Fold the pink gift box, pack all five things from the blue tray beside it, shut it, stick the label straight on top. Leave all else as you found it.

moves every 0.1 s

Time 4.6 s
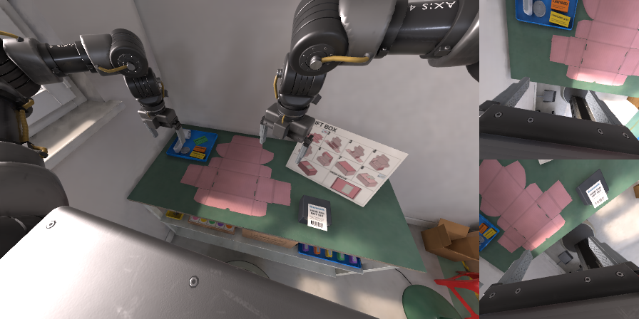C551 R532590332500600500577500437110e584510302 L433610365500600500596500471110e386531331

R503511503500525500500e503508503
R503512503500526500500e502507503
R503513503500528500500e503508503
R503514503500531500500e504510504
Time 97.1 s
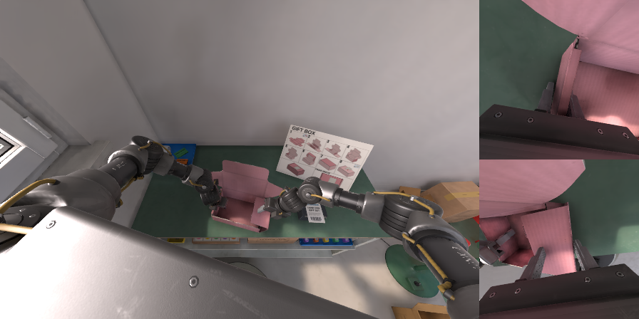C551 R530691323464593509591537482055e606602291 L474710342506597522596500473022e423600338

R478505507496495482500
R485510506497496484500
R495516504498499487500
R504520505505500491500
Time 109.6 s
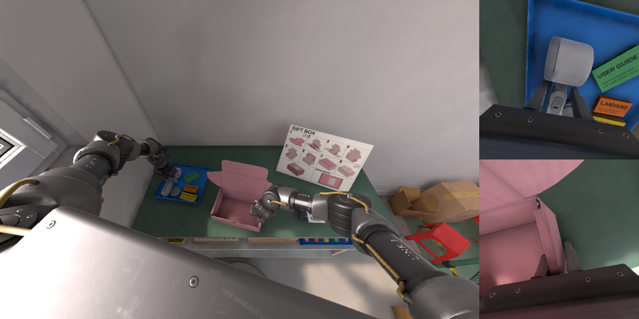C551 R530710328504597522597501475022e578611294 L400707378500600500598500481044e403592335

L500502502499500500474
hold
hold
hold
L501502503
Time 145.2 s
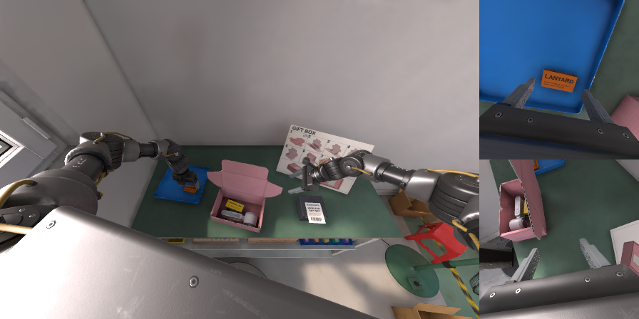C551 R562669350440579515524500597078e624581289 L431701365501600499598499481091e399590332

hold
hold
L500506500
L500513499501501500500
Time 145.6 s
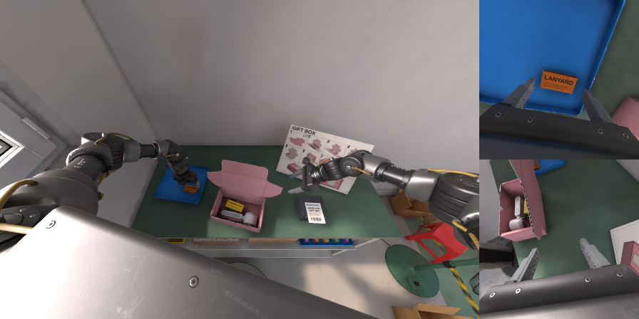C551 R562669350440579515524500597078e624581289 L431703365500600500598500481091e399591332

L500519499
L500520499
L500516500
L500511499
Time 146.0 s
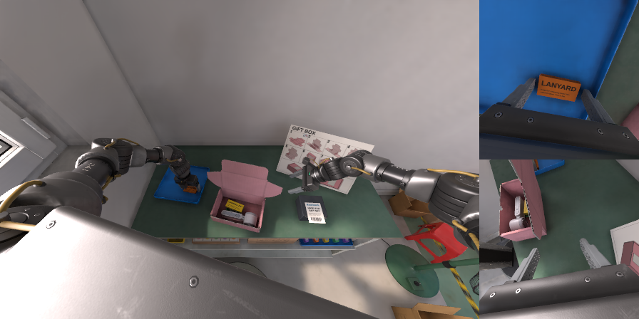C551 R562669350440579515524500597078e624581289 L431710365500600500598500480091e403596331

L500505500
hold
hold
L500500500500500500474
hold
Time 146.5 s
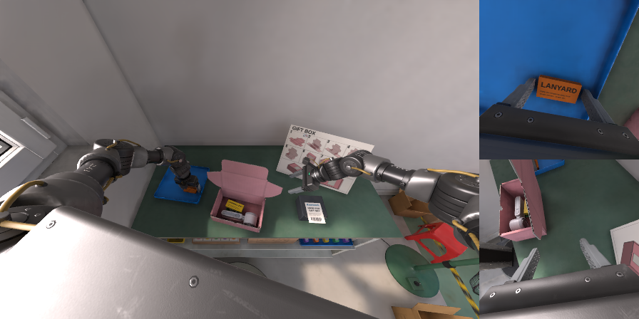C551 R562669350440579515524500597078e624581289 L431711365500600500598500480091e403597331

hold
hold
hold
hold
L500498500
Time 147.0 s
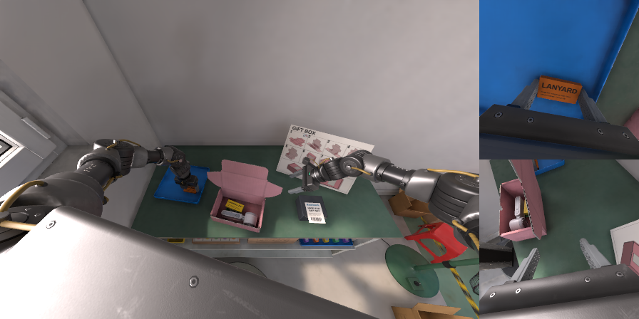C551 R562669350440579515524500597078e624581289 L431711365500600500598500480073e403597331

L500490500
L500479500
L500467499
L502458495500501500500e480473503
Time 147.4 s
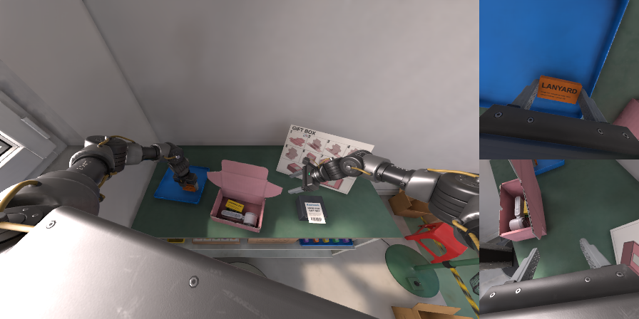C551 R562669350440579515524500597078e624581288 L431705365500600500598500480073e399592331

L504456486499506500500
L508459475499512500500
L516473464499515500500
L524486459499515500500
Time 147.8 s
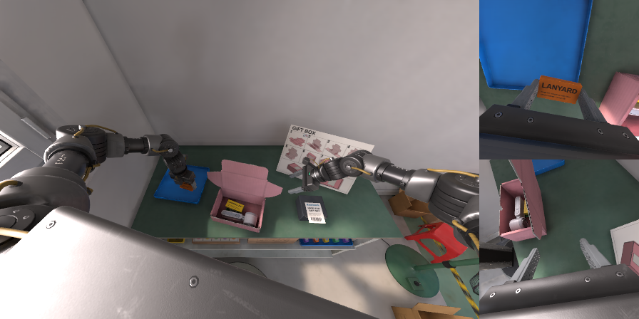C551 R562669350440579515524500597078e624581289 L434687356500600500595500467073e391583331

L535495463499515500500
L544498473500516500500e525507513
R501500500 L550499482500516500500e537508518
L552499488500514500500
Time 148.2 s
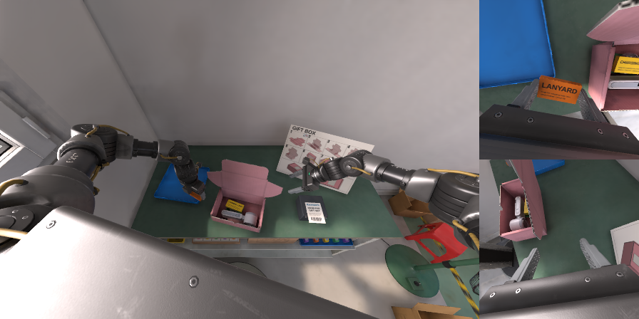C551 R562669350440579515524500597078e624581289 L451686344500600500585500447073e399585335

R500500500 L553500490499509500500
L553500491500503500500
L552500492500495500500
L553500492500490500500
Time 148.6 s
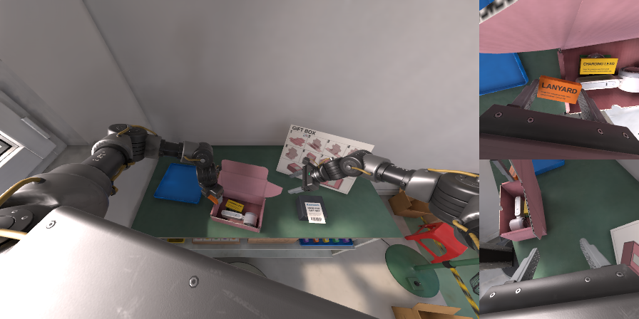C551 R562669350440579515524500597078e624581289 L473686340500600500582500443073e418590340

R501500500 L551502491500492500500e550508506
L548503491
L537504493
L526505494
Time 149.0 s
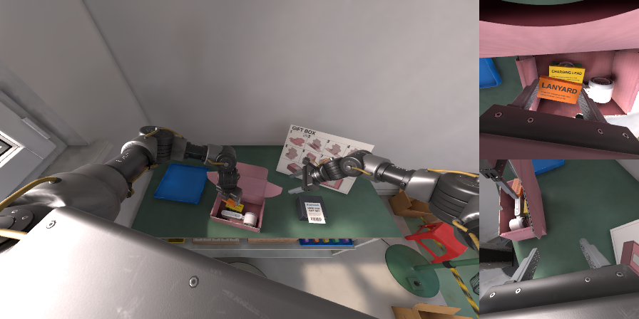C551 R562669350440579515524500597078e624581289 L491687337500600500586500449073e436594342

L513504497
hold
L500500500
hold
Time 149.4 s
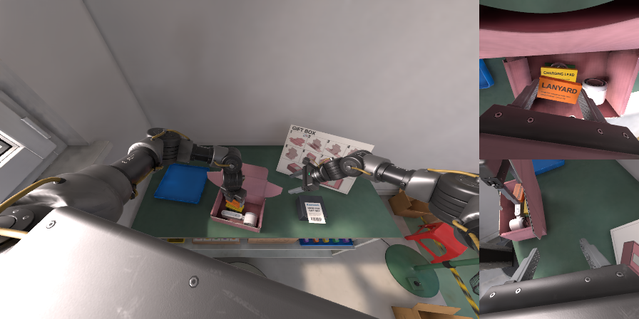C551 R562669350440579515524500597078e624581289 L495688336500600500586500449073e440595341

hold
L500510501500492500500
L500520502500485500500
L500526502500488500500
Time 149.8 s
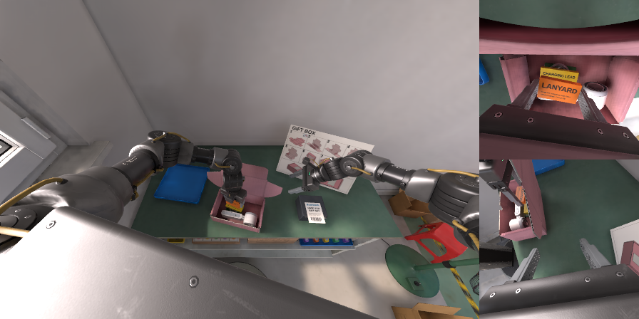C551 R562669350440579515524500597078e624581289 L495692337500600500591500458073e440597340

L500527501
L500522500
L499514500501500500514
L500506500500500500511
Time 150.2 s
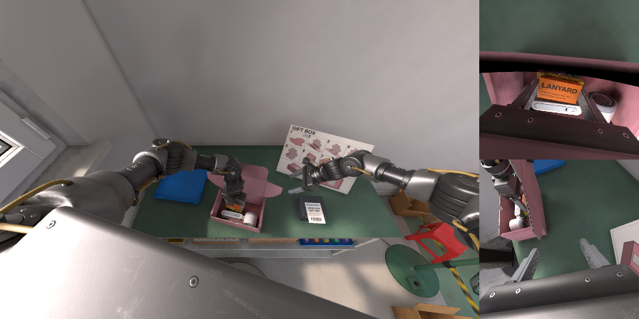C551 R562669350440579515524500597078e624581288 L495701337500600500592500462073e441603337

L500502500500500500500
hold
L500499500
L500491498
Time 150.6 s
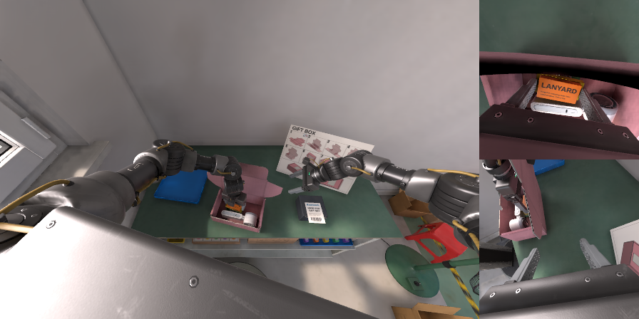C551 R562669350440579515524500597078e624581289 L495702337500600500593500462084e442603337

L499482496e497490506
L499474495e495485509
L497470494500501500460
L493469495500508501460
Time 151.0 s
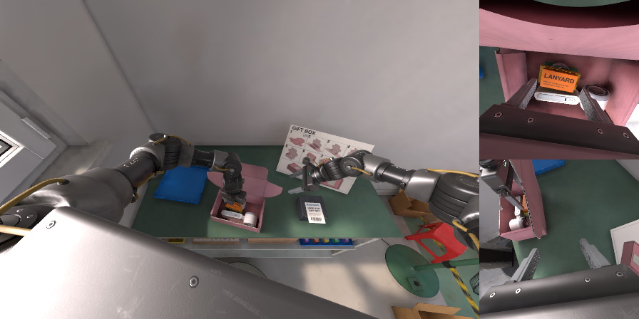C551 R562669350440579515524500597078e624581289 L495692335500600500592500462084e439598340

L488471496501515501460
L479480498502518501460
L472489500502518501460
L467497502501518502500
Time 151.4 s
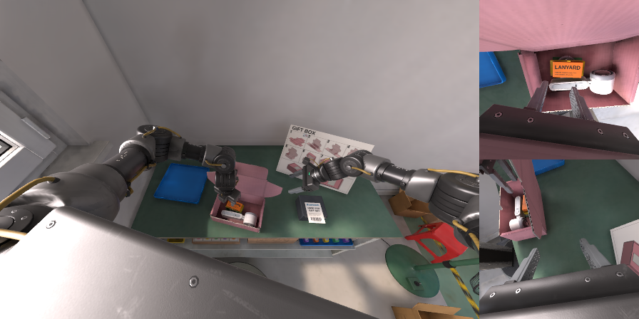C551 R562669350440579515524500597078e624581289 L487683334499600503581502441036e432592342

L467500503501518501500
L467502503502518501500
L467502503502518501500e470492497
L466502503502519501500e470490496
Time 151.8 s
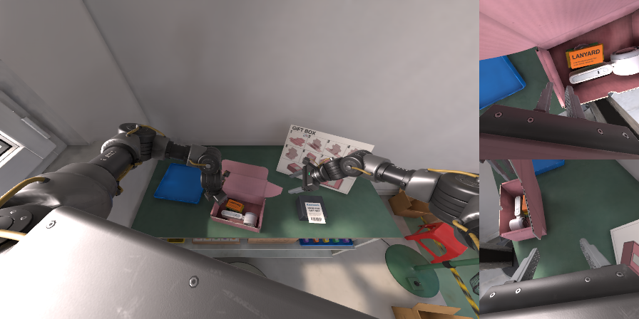C551 R562669350440579515524500597078e624581288 L473684335499600506563505423024e420589341

L467502504502519501500e469492494
L466503503502519501500
L467503504502518501500
L466504504501518501500
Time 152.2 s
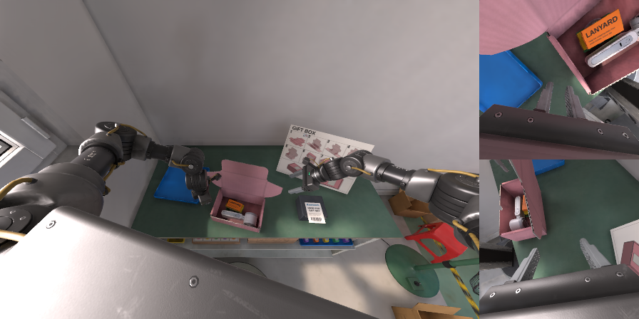C551 R562669350440579515524500597078e624581289 L459685337499600509540508409024e406586338

L468505505502518501500
L469508506502518501500
L470512507502518501500
L472515508502518501500e479497488
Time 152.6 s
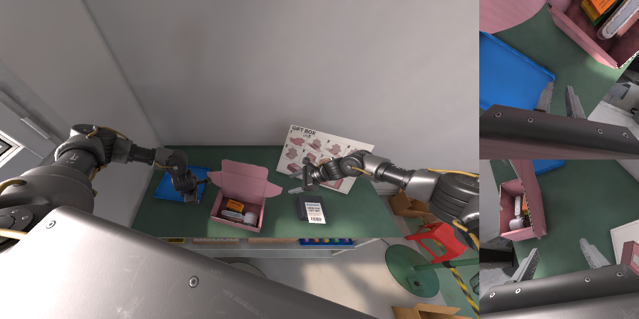C551 R562669350440579515524500597078e624581289 L447688339500599511515511402024e394585332

L474518509502519501500e483499489
L476520509502519501500e486501490
L478521508502517501500
L484517506502511500500
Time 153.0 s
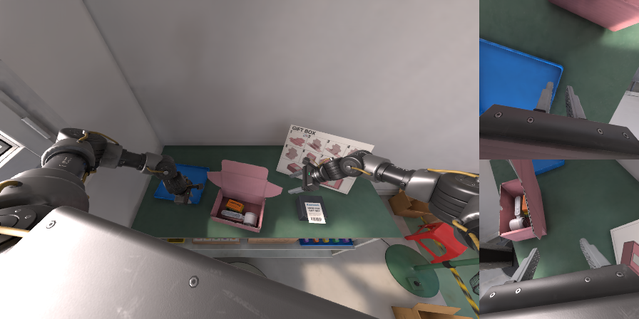C551 R562669350440579515524500597078e624581289 L437695342501599513492513401024e389585328

L490514505
L495508503
hold
hold
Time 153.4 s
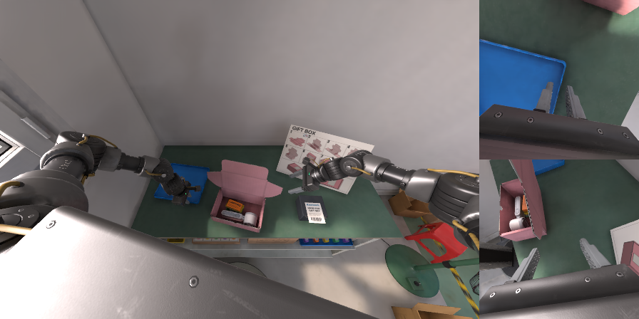C551 R562669350440579515524500597078e624581289 L434700344503599514485514402024e388587327

L500511499500500501503
L499522499
L500524499
L500517500500500500495
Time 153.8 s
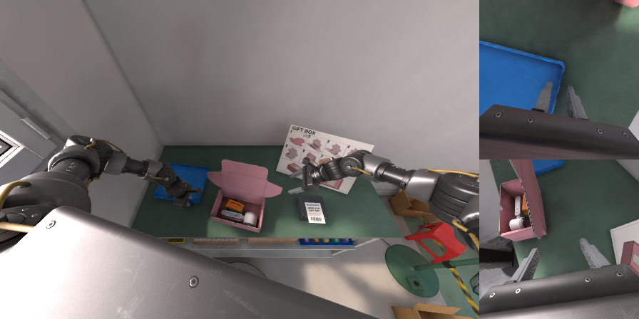C551 R562669350440579515524500597078e624581289 L433706344502599514485514402027e390591327

L501508500
hold
L500500500
L499500500500500500478
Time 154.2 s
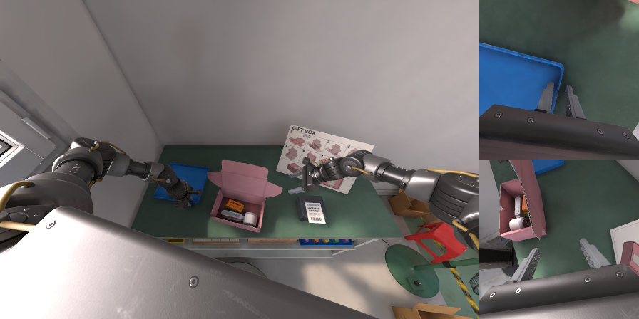C551 R562669350440579515524500597078e624581289 L434709344502599514485514402022e391592327

hold
hold
hold
L500500501
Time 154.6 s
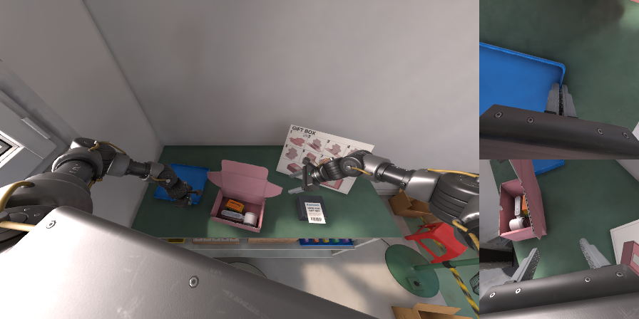C551 R562669350440579515524500597078e624581289 L433709344502599513485513402004e391592327

L500500506501498499500
L500500512501497499500
L499500522500496500500
L499500531500496500500e511497509
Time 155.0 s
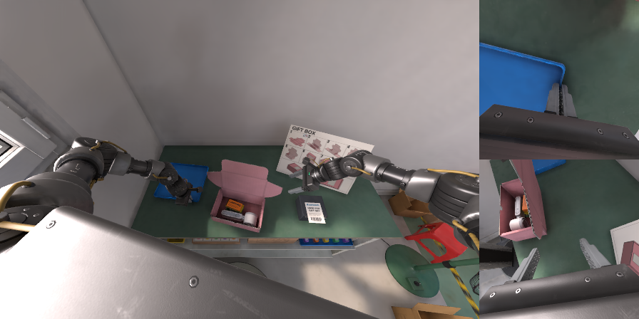C551 R562669350440579515524500597078e624581289 L433709349502599513489513402004e393592328

L498500536501496500500e514498510
L498500537501497500500e515499509
L497500538501497500500
L497500538501497501500
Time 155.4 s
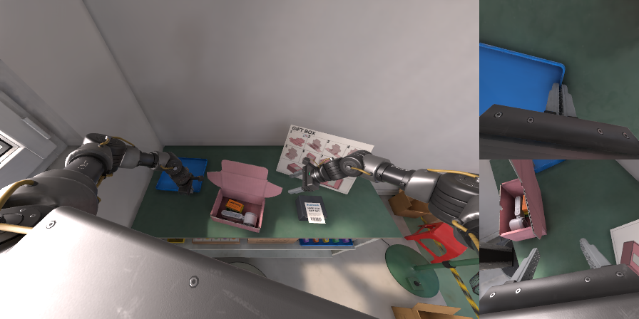C551 R562669350440579515524500597078e624581289 L432710363501599512494512401004e399592332

L497500537502496501500
L498500534502496501500
L499500525501496500500
L500500516501497500514
